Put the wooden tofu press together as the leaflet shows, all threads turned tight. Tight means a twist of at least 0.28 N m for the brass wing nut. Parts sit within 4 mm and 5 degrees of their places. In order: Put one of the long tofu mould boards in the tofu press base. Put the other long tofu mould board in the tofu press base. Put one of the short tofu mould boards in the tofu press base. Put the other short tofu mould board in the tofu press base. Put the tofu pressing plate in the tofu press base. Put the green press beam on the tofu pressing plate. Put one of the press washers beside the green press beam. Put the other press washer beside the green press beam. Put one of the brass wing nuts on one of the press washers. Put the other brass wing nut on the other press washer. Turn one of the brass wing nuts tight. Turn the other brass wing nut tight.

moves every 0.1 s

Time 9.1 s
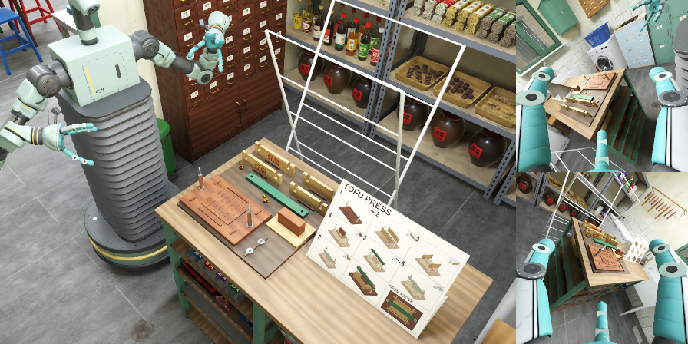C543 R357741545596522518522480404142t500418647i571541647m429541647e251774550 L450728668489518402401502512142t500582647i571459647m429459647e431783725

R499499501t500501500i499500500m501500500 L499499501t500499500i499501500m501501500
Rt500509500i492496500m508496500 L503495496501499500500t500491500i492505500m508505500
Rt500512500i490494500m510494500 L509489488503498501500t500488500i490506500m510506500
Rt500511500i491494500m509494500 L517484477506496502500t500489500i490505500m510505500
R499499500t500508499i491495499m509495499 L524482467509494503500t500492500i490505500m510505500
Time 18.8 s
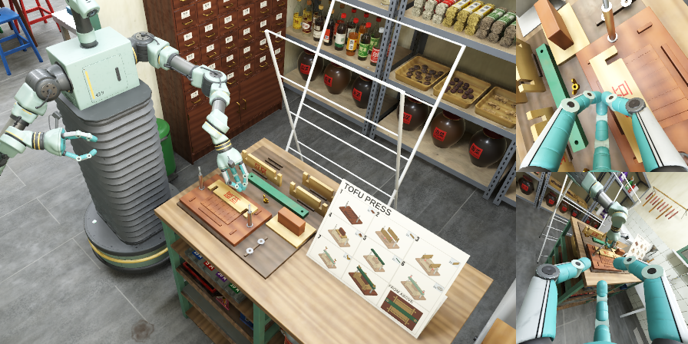C543 R359742538596522518523482404039t500472646i524514647m476514647e253774545 L485787528535584459428496431000t500507647i506496648m493496647e457735627

hold
hold
hold
Lt500495497i493504496
hold
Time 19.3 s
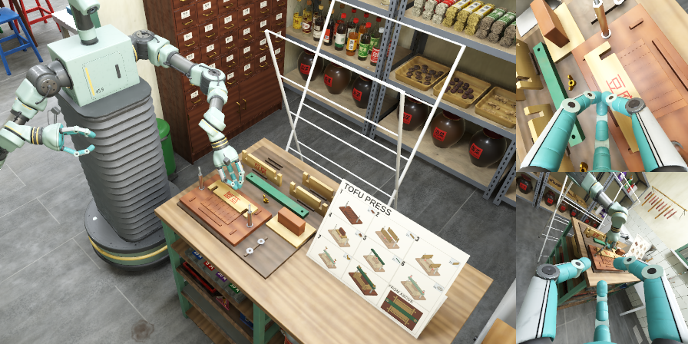C543 R357740545596522518522480404039t500472646i524514647m476514647e250774550 L483784533536583457428495431000t500507647i506496648m493496647e456735628

Li494504496
hold
hold
R500498502 L499499502i494503496
Lt500496497
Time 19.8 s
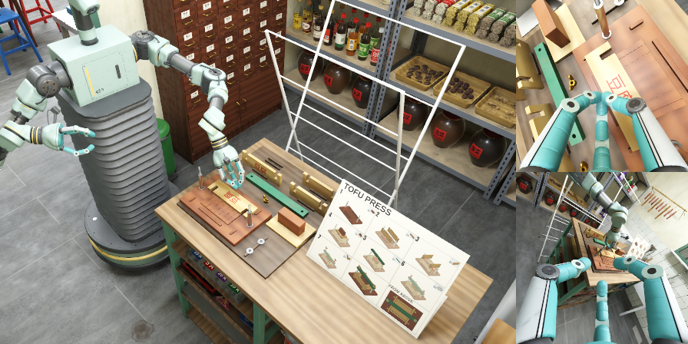C543 R357740545596522518522480404039t500472646i524514647m476514647e250774550 L482783533536583457428495431000t500507647i506496647m493496647e457735629

Lt500496498
Lt500496498i494503497
L500498502
B503498502
B509493508
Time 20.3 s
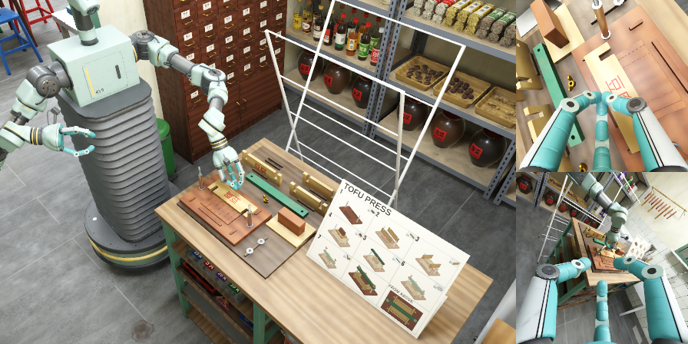C543 R357740544596522518522480405039t500472646i524514647m476514647e251774550 L482784532536583457428495431000t500507647i506496647m493496647e457735628

B519486516
B530479525
B540473533
B547468539
B552465543
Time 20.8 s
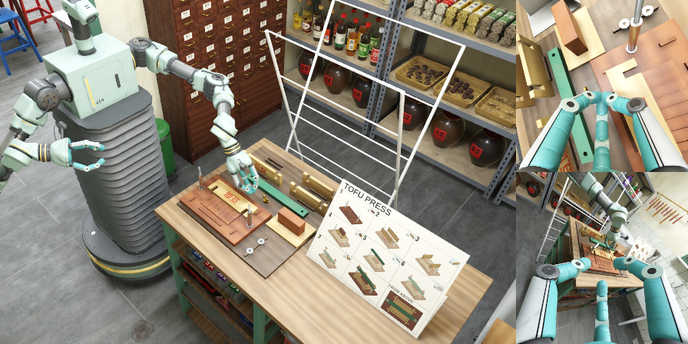C543 R372740524594522528532480407039t500472646i524514647m476514647e263774523 L498784526540583461436496424000t500507647i506496647m493496647e460735620

B555464546
B556463547
B555464546
B551466543
B546470539
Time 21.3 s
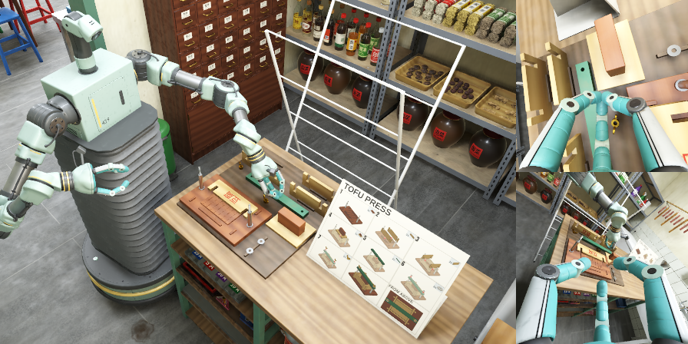C543 R397741499588522543547480414039t500472646i524514647m476514647e290774481 L521784521546583468449496414000t500507647i506496647m493496647e470735609

Lt500496498 B538474532
B529480524
B518487515
B508495507
hold
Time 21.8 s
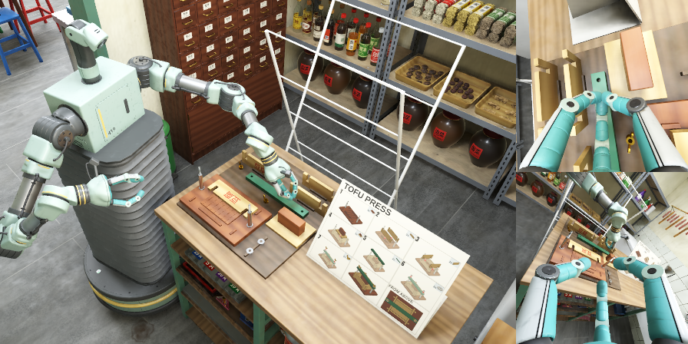C543 R409740491585522548552480417039t500472646i524514647m476514647e306774462 L531784521548583471454496411000t500507647i506496647m493496647e475735604

Lm505503497
hold
Li494502497
hold
hold
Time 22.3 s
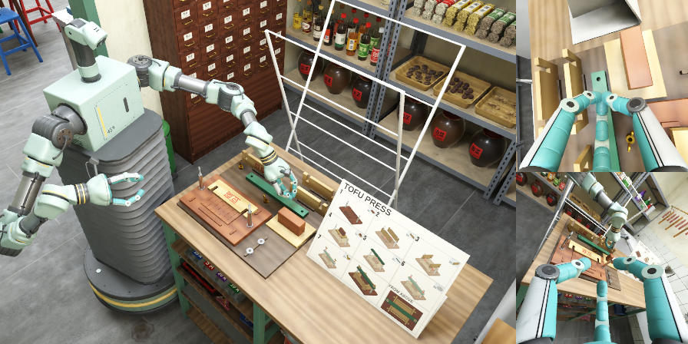C543 R408740491585522548552480417039t500472646i524514647m476514647e306774463 L531784521548583471454496411000t500507647i506496647m493496647e475735603

hold
hold
hold
hold
hold
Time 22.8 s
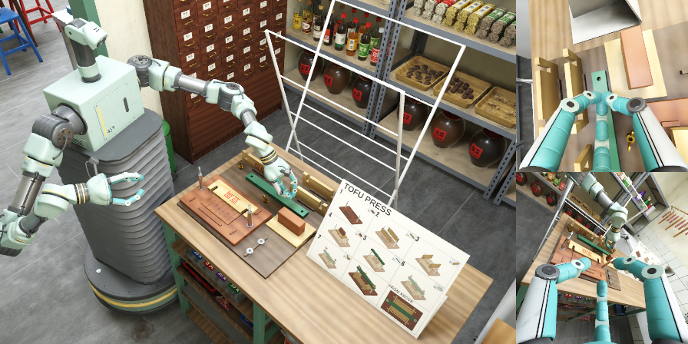C543 R408740492585522548552480417039t500472646i524514647m476514647e306774463 L531784521548583471454496411000t500507647i506496647m493496647e475735604

hold
L485495503503502503500t500502499i499500499m500501499
L468491506506504506500t500524503i519488503m481490503
L449485508511507511500t500546502i540476502m461478502
L436482509514509514500t500546500i545474499m458475500
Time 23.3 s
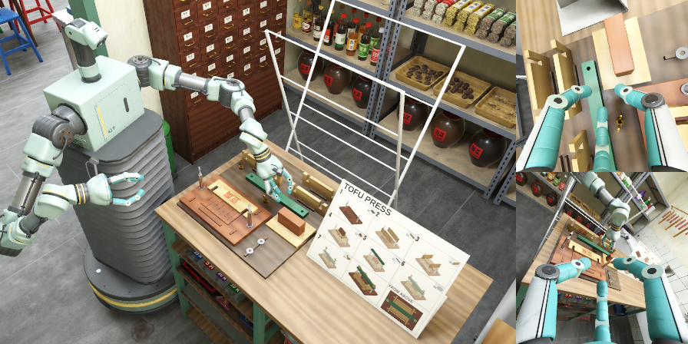C543 R408740492585522548552480417039t500472646i524514647m476514647e306774463 L520781523540588475450498413058t500540650i530481651m469483650e476732605

L428479509516511518500t500532497m469482497
L425480509517512520500m485491497
L425486510518514523500i506497498
L429495509518515524500t500501499i502500499
L447509507514513520500
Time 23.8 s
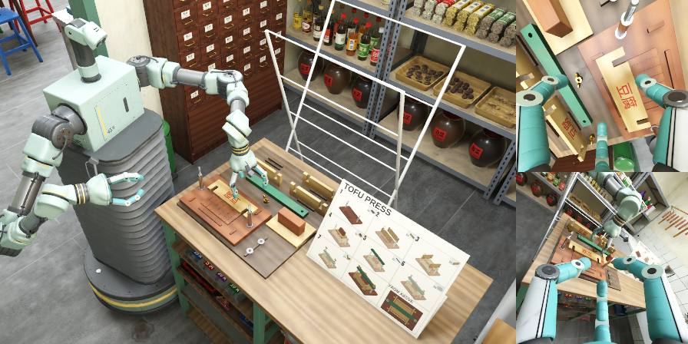C543 R408740492585521548552480417039t500472646i524514647m476514647e306774463 L490776526509599493435501424107t500562647i553468647m447470647e475720601

Re500500499 L467520504510509515500i500501500e494512482
L485519503t500499500
L494512502i499501500
hold
hold
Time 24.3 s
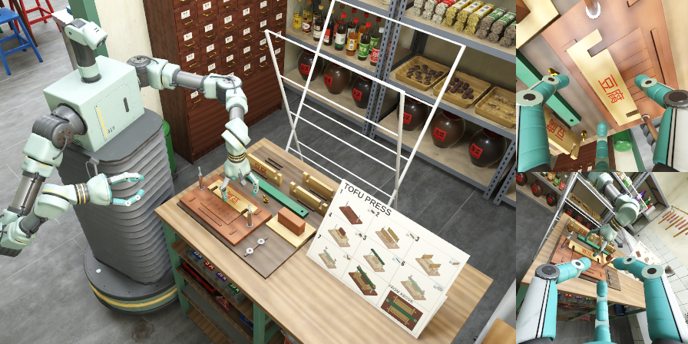C543 R408740492585522548552480417039t500472646i524514647m476514647e306774462 L484782527499600499431499428106t500561646i553469647m447470647e474723597

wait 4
L500499502
hold
hold
L500509502t500498500i498501500m501500500
L500519502t500494500i492505500m507504500
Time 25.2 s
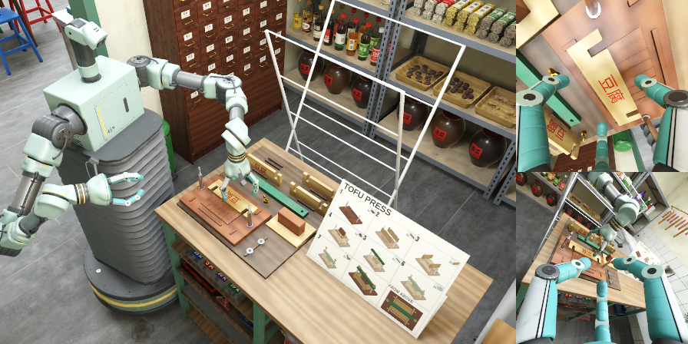C543 R408740492585522548552480417039t500472646i524514647m476514647e306774462 L484782527499600499431499428106t500561646i553470647m447470647e474723597

L500526502t500497500i497502500m503502499
L500525502t500497500i495503500m504502500
L499521501t500500501i499500500
L499517501t500499500i495503500m505503500
L499511501t500492500i488507499m513507499
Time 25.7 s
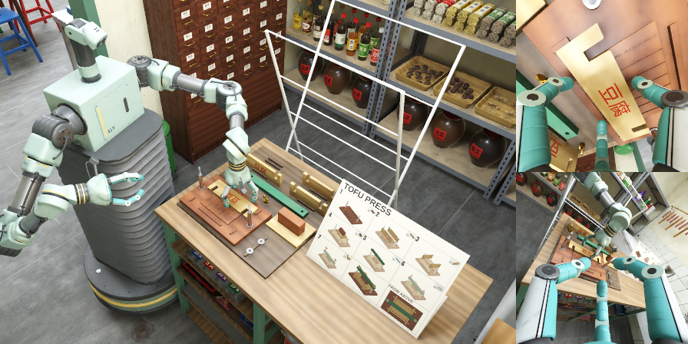C543 R408740492585522548552480417039t500472646i524514647m476514647e306774462 L484793527499600499431499428093t500556647i546473647m453473647e474730597

Lt500498500i498501500m502501500
Lt500501500i505497500m496497500
Lt500497500i500500501m503502500
Lt500496500i499500500m504502500
Lt500495500i500500499
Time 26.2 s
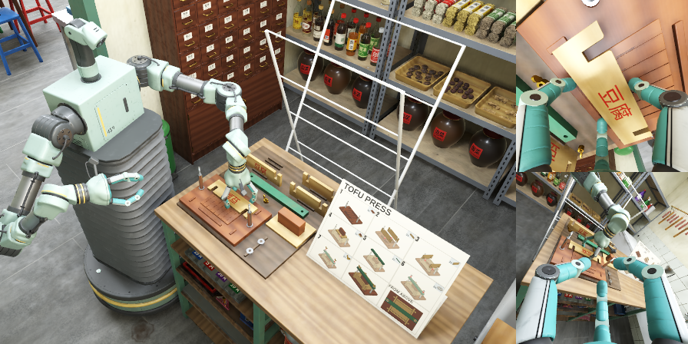C543 R408740492585522548552480417039t500472646i524514647m476514647e306774462 L484794527499600500431499428085t500552647i544475647m458476646e474731597

Lt500500499i501499500
Lt500498500i496502500
Lt500491499i488507499m510506499
Lt500485498i481511497m517510497
Lt500485498i481512496m519511496
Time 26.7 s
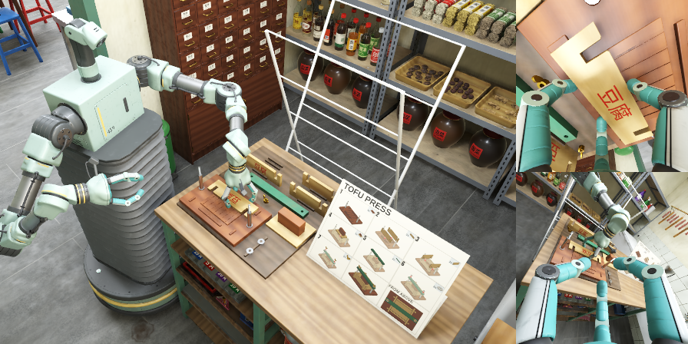C543 R408740492585522548552480417039t500472646i524514647m476514647e306774462 L484794527500600500431499428076t500548646i540476647m464478646e473731597

Lt500482497i480513495m516512496
Lt500481497i482513495m510512497
Li484513496m507514498
Lt500483497i487513496
Li495512498m506516497
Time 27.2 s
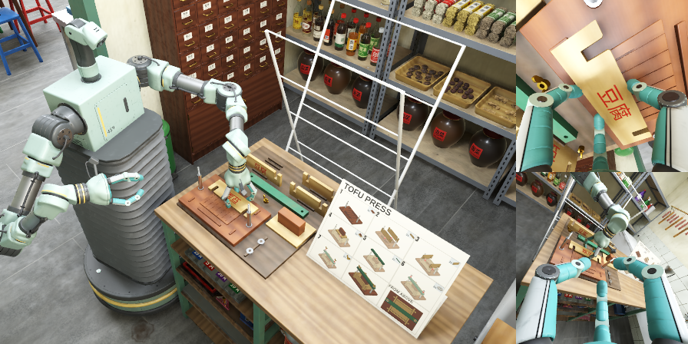C543 R408740492585522548552480417039t500472646i524514647m476514647e306774462 L484794527500600499431499428066t500548646i530478645m471477645e474731597

hold
Li496513498m505517497
hold
Li497513498m504516497
hold
L499499501i498512498m503516497
L499494501
L499488501i499512499m502516497
